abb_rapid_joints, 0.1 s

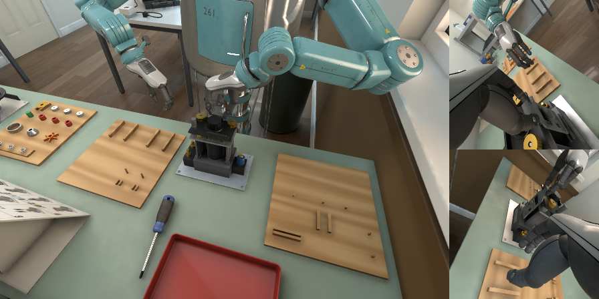R joints 58 46 -71 118 72 -58 -16, 372 -84 143, 0 0 -100, 16 99 0, 43, tips 14 18 124, 21 75 125, 4 75 125. L joints 41 53 -47 127 75 -62 -22, 376 128 190, 9 -9 -99, -21 97 -11, 13, tips 17 -27 124, 16 -66 125, 7 -45 63. Torso joints 349. Base. Camera 785 376 567, -59 -33 -74, -49 87 1
T_ROB_R: MoveAbsJ [57.7,45.6,-71.3,118.5,72.5,-57.9,-15.7], vmax, fine, tool0;
T_ROB_R: g_MoveTo 42.5;
T_ROB_R: Set_thumb [14.4,17.8,124.1];
T_ROB_R: Set_index [20.7,75.3,125.0];
T_ROB_R: Set_middle [4.4,75.4,125.1];
T_ROB_L: MoveAbsJ [41.5,53.2,-46.7,126.6,75.4,-61.8,-22.0], vmax, fine, tool0;
T_ROB_L: g_MoveTo 13.1;
T_ROB_L: Set_thumb [16.7,-27.1,123.9];
T_ROB_L: Set_index [15.7,-65.8,125.1];
T_ROB_L: Set_middle [6.6,-44.6,62.8];
Set_torso [348.7];
Set_base [0.0,0.0,0.0];

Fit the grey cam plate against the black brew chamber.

T_ROB_R: g_MoveTo 42.7;
T_ROB_R: Set_thumb [14.6,17.9,124.1];
T_ROB_R: Set_middle [4.4,75.3,125.2];
T_ROB_L: MoveAbsJ [41.2,53.2,-46.8,126.5,75.2,-61.6,-22.2], vmax, fine, tool0;
T_ROB_L: g_MoveTo 0.0;
T_ROB_L: Set_thumb [17.5,-38.2,121.1];
T_ROB_L: Set_index [17.1,-54.6,122.1];
T_ROB_L: Set_middle [6.6,-44.7,62.8];
